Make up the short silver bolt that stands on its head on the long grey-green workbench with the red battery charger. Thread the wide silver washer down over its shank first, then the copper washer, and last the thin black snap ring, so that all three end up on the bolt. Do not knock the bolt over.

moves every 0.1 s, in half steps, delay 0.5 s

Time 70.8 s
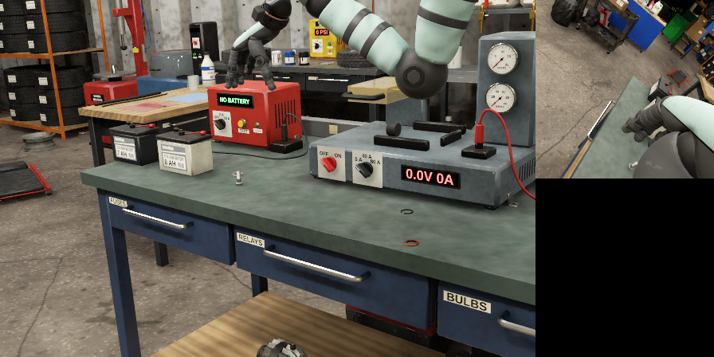C516 R489542583500600500425500567096t515488623i526605624m505606625r484606622l460602603e571537546

hold
Rm500498500
Rm500481499r501490501l500498501
Rm500456485r504458494l505476507
Rm500445462r505437467l511447495
Ri500499500m500460457r503450447l512440467
Rm500483470r501479458l507463454
Rr500497480l501491466
Ri500501500m500499494r500499493l499502485
Ri500499501m500500495r500500495l500501494
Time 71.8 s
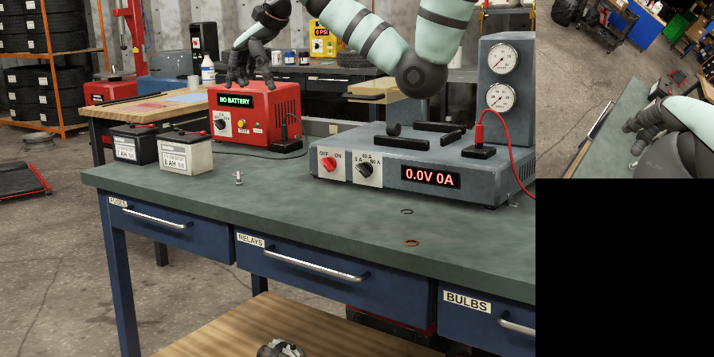C516 R489542583500600500425500567080t515488623i526605624m505560608r488561613l466574609e571537546

R497500521500498500500t500503501i499492501
R491500554500492500500t500507501i499488501
R486498570500488500500t500510501i499488500
R488498567500488500500t500511500i499490495
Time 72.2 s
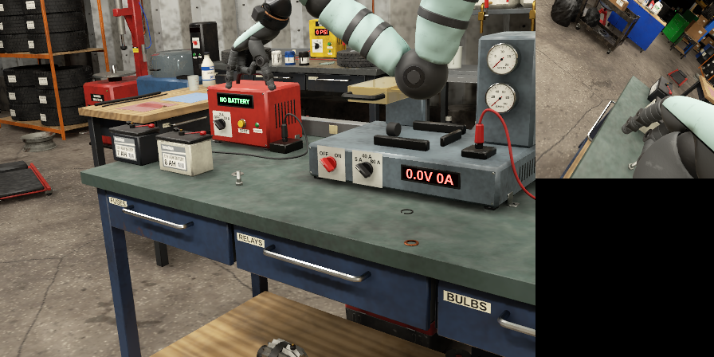C516 R489542583500600500425500567071t515488623i526605624m505543578r489539570l473538563e571537546

R489498560502488501500t500510498i499490491
R488498567502492501500t500510493i499490487
R486498584502500501500t500510489i499491489
R485498597502508501500t500510486i500496493
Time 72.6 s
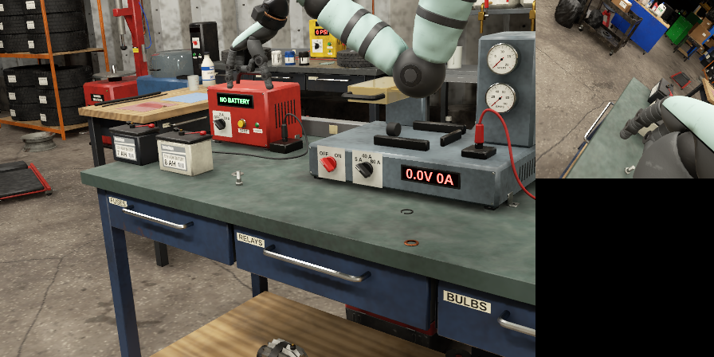C516 R487542592500600499422501563058t515495624i525593626m505543574r489540566l473538560e570536549

R485498601503512499500t500508493i500500499
R484498599501514498500t500509501i499492497m500500498r500500498l500500498
R485498601500514500500t500500498i500499499m500501500r500500499l500500499
R484498599502512501500t500502497i500498499m500500501
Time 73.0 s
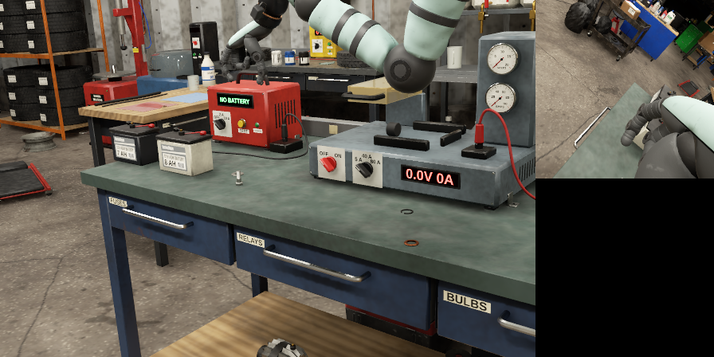C516 R484542607500600499419500559037t515509618i524578612m505543574r489540566l473538560e565533554

R484498599502510501500t501509494i500493498m500500498r500501499l500500499
R483498600502510501500t500499499i500502501m500499500r500500501l500500501
R483498600502510501500t500498500i500503501
R484498599502512501500t500494501i501506502
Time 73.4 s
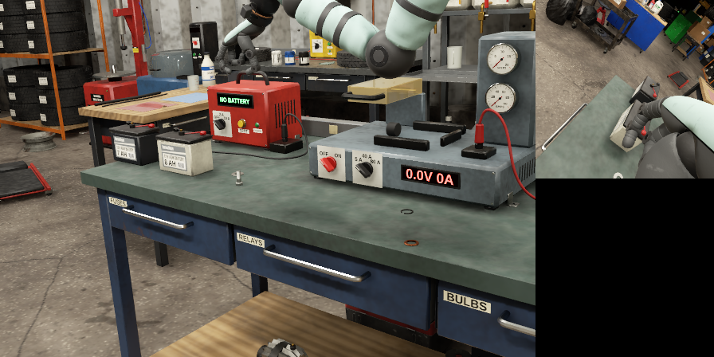C516 R480541629501600499425501566024t515519612i523572609m505544573r489540565l473538559e558526566

R484498599502514501500t500498500i500502500
R486498593502516501500
R485498581502514501500
R489498558500510500500
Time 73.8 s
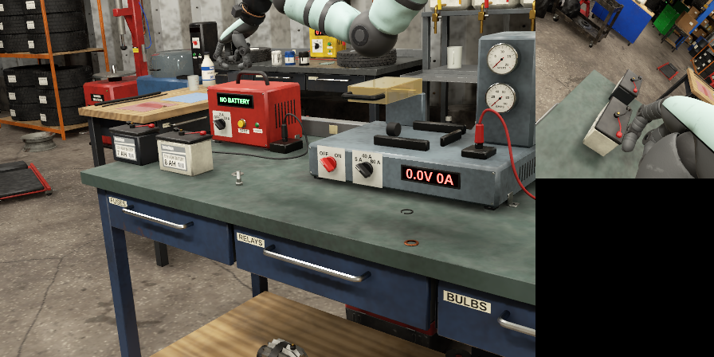C516 R476541651500600500431501572024t516519608i523574609m505543574r489540566l473538559e552516578

R495500529500506500500
hold
hold
hold
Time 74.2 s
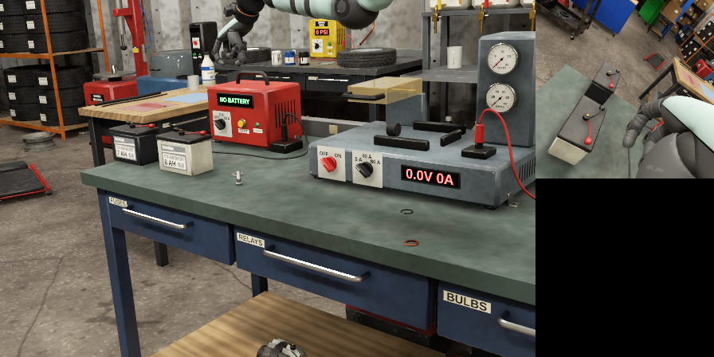C516 R473541671500600500438500579027t516518608i524575609m505543574r489540566l473538560e545501590

hold
hold
R500502500
R500510500e498512499
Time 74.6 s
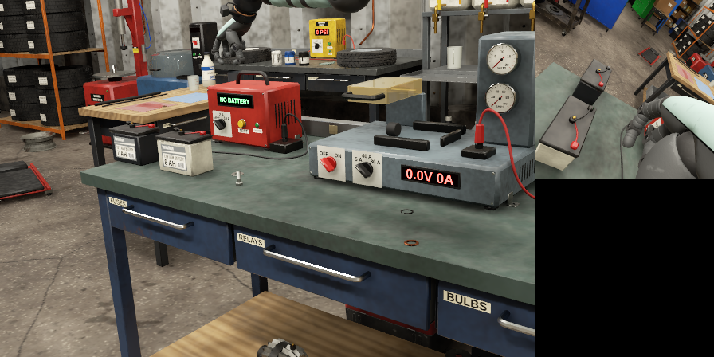C516 R472541675500600499441501580027t516518608i524576609m505543574r489540566l473538560e544496592

R500520500e498522499
R500528500e498530499
R499532502e500536500
R500542500e500544500
R500550500e501546498
R500556500e501546498
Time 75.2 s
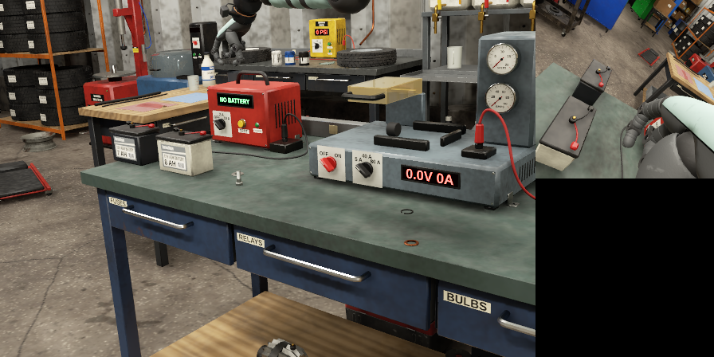C516 R472543675500600500441500580027t516518608i524576609m505543574r489540566l473538560e544499592

R500552500e501546498
R500548500e501546498
R500544500e501546498
R500544500e499544497
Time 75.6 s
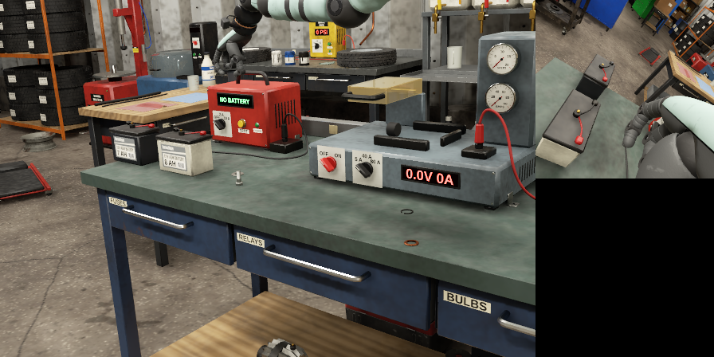C516 R472551675500600500441500580027t516518608i524576609m505543574r489540566l473538560e544508592

R500542500e499544497
R500542500e499544497
R500544500e501544498
R500546500e501544498
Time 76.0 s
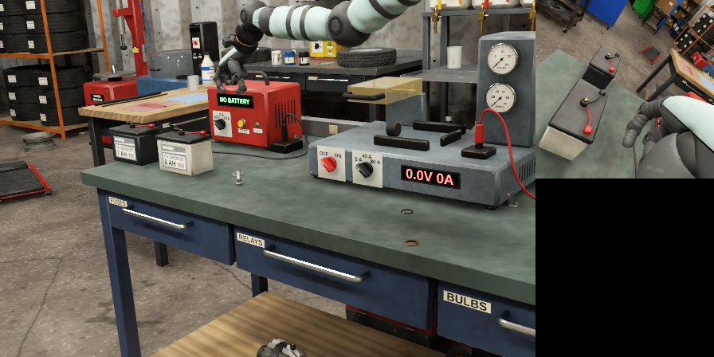C516 R472562675500600500441500580027t516518608i524576609m505543574r489540566l473538560e544518592

R500544500e501544498
R500540500e499544497
R500544500e501544498
R500542500e501544498
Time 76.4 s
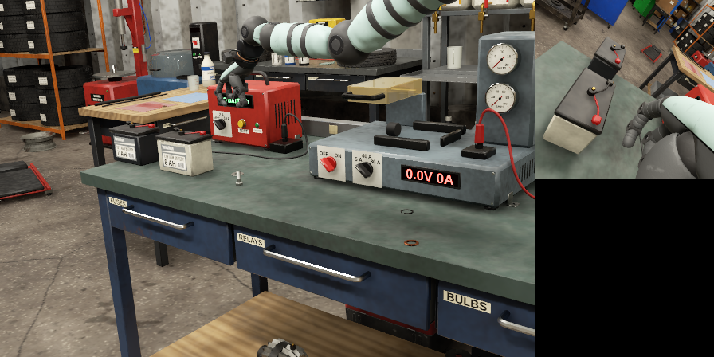C516 R472572675500600500441500580027t516518608i524576609m505543574r489540566l473538560e544528592

R500544500e501544498
R500544500e498544499
R500544500e501544498
R500544500e501544498
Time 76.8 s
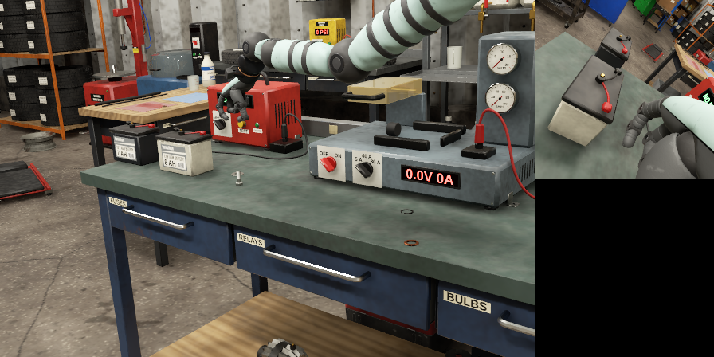C516 R472582675500600500441500580027t516518608i524576609m505543574r489540566l473538560e544537592

R500542500e500544500
R500542500e498544499
R500544500e498544499
R500544500e501544498
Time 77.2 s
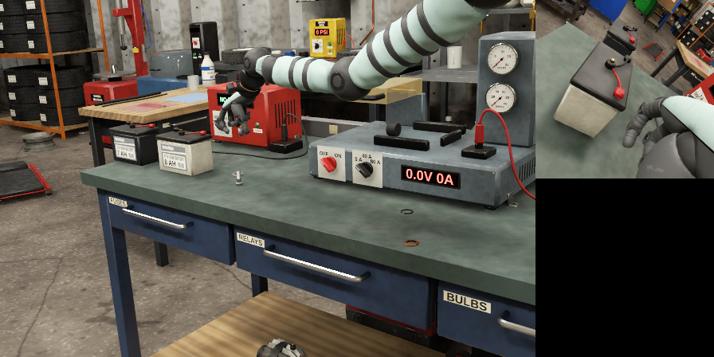C516 R472592675500600500441500580027t516518608i524576609m505543574r489540566l473538560e544547592

R500538500e500542500
R500530500e498540499
R499520502e498530499
R500510500
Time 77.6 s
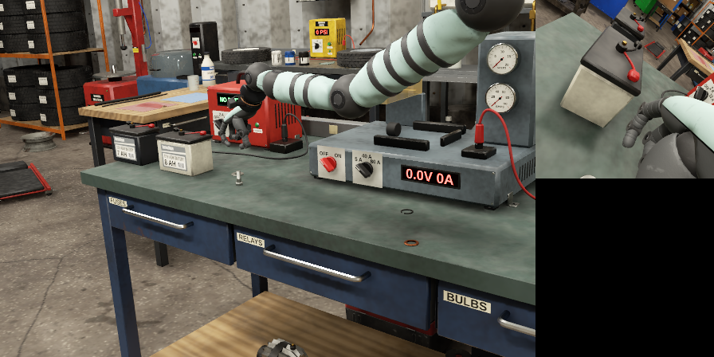C516 R472601675500600500441500580027t516518608i524576609m505543574r489540566l473538560e544557592

hold
R500502500
hold
hold
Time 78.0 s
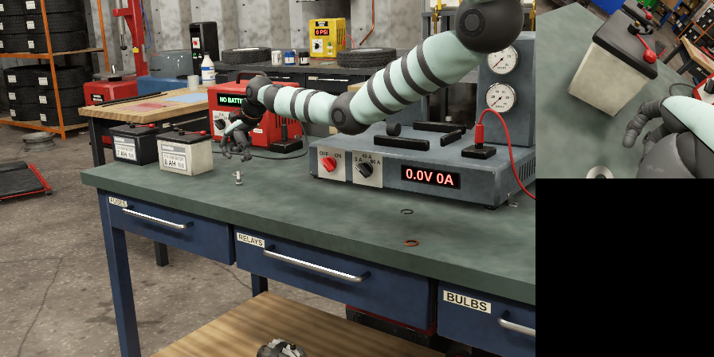C516 R472609675500600500441500580027t516518608i524576609m505543574r489540566l473538560e544565592

hold
R500526500
R500550500502500501500
R501548498
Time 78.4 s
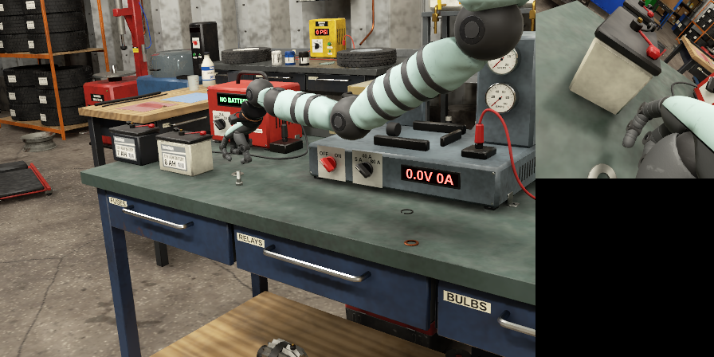C516 R472610675500600500441500580027t516518608i524576609m505543574r489540566l473538560e544566592

R500530500
R499514502
hold
hold
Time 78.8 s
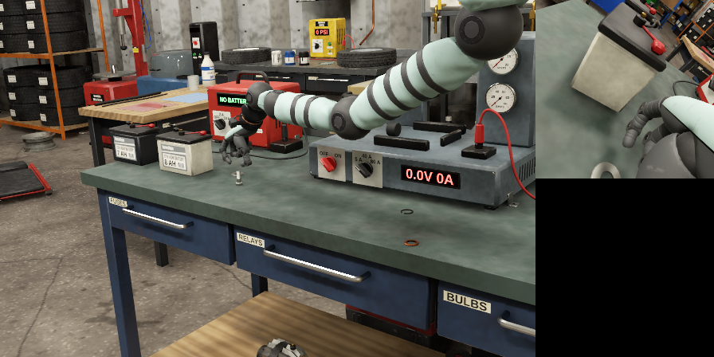C516 R472615675500600500441500580027t516518608i524576609m505543574r489540566l473538560e544566592

Rt500503501i500499501
Rt500506501i500496501
hold
Ri500495500
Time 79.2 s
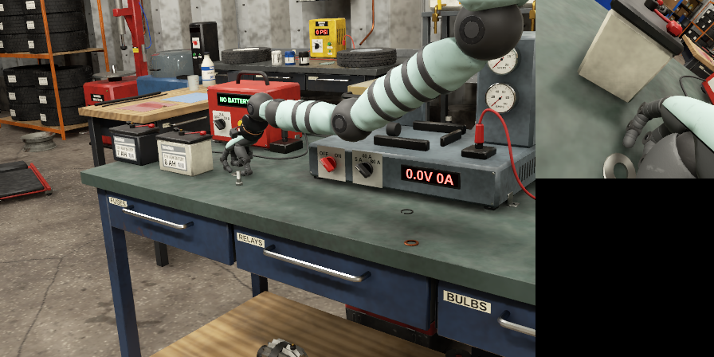C516 R472618675500600501440499580026t516517608i523575609m505543574r489540566l473538560e544567592

Ri500495500
Rt500502500i500495500
Rt500498500i500499500
Rt500501499i500498499m500501499r500500499l500500499
Rt500502499i500497498m500500497r500500497l500500497
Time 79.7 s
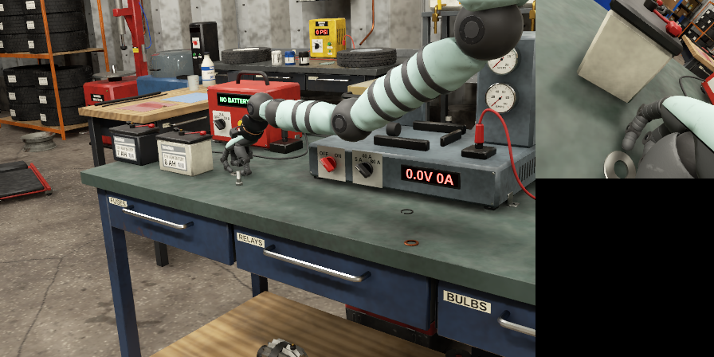C516 R472618675499600501441499580019t516523608i523571610m505543574r489540566l473538560e544567592

Rt500504500i500496499m500500497
Rm500500497r500500497l500500497
Rt500504499m500500497r500500497l500500498
Rm500500497l500500498
Rm500500497r500500497l500500498
R501498498e498492499
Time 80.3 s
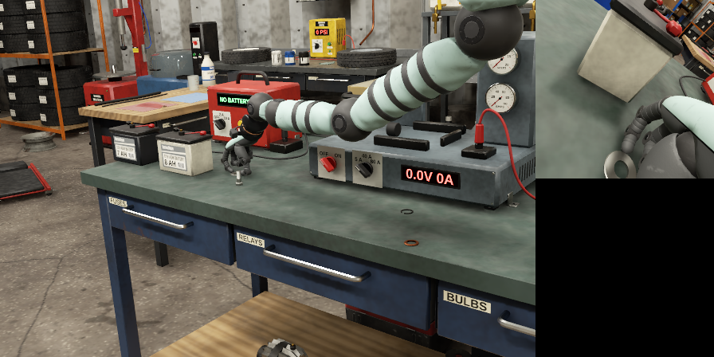C516 R472618675499600501441499580018t516523608i523568609m505543572r489540564l473538558e544567592

R501486498m500500497r500501498l500501498e498480499
R501470498e498468499
R500456500i500495498m500501498r500501499e498460499
R500448500e498456499
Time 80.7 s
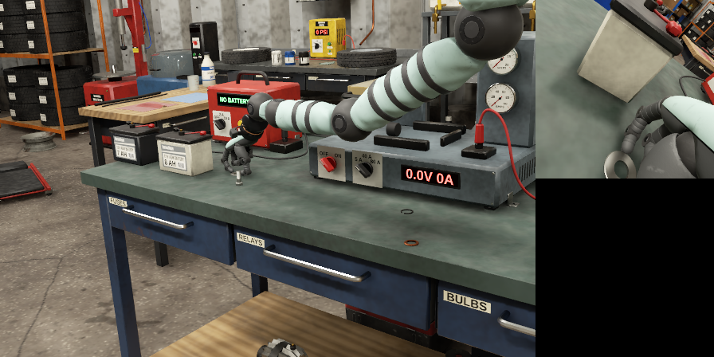C516 R472618675499600501441499580018t515523608i523568609m505543568r489540561l473538555e544567592

R500448500t501504499r500501499l500501499e498456499
R500454500e498456499
R500456500e498456499
R500458500e498456499
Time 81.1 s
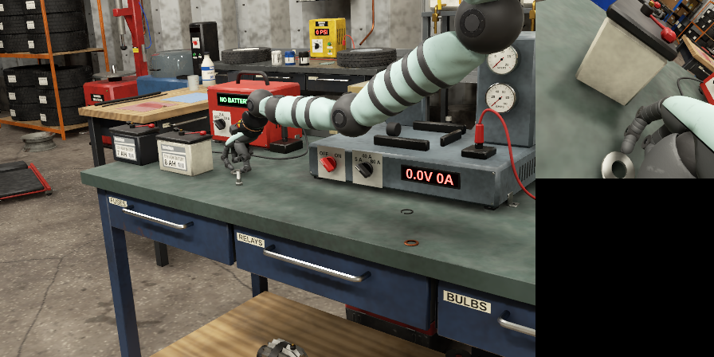C516 R472613675500600500441499580017t515523608i523568610m505543565r488541558l473539553e544560591

R500456500e498456499
R500458500e498456499
R500458500e498456499
R500456500e498456499
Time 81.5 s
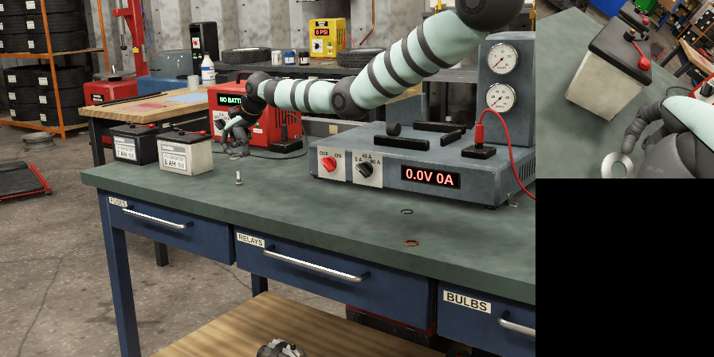C516 R472602675500600500441500580017t516523608i523568609m505544564r488542557l472539552e544551591

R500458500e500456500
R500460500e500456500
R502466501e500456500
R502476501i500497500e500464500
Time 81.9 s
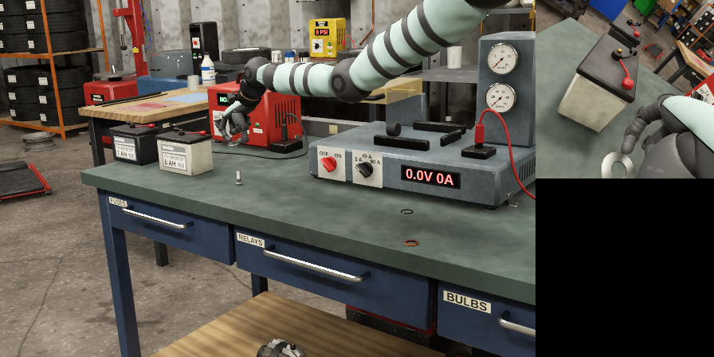C516 R472593675500600500441500580017t516524608i523568609m505544564r488542557l472539552e544541591

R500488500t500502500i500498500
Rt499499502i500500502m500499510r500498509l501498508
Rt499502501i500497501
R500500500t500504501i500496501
